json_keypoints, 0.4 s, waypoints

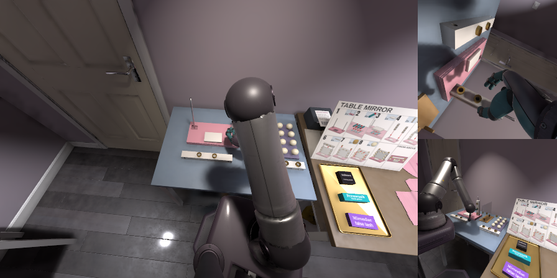R 462 203 128, 90 30 -30, -33 94 -4, 52, tips 15 14 124, 23 80 125, 6 81 125, -10 40 66, -22 40 59. Base. Camera 6 180 745, 49 19 -85, 36 -93 0
{"arm": {"points": [353.3, 166.4, 164.5, 473.5, 169.0, 129.5, 449.8, 236.6, 126.5], "thumb": [15.0, 13.7, 124.5], "index": [23.4, 80.2, 125.5], "middle": [6.0, 80.5, 125.4], "ring": [-9.8, 40.4, 65.5], "little": [-21.8, 39.5, 58.6]}, "base": [0.0, 0.0, 0.000]}

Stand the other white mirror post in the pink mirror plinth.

{"arm": {"points": [325.3, 82.9, 157.7, 429.7, 103.6, 91.6, 383.9, 156.8, 75.3], "thumb": [15.0, 13.4, 124.5], "index": [23.4, 80.4, 125.5], "middle": [5.9, 80.6, 125.4], "ring": [-9.9, 40.2, 65.4], "little": [-21.8, 39.5, 58.9]}, "base": [-0.2, -0.2, 0.000]}
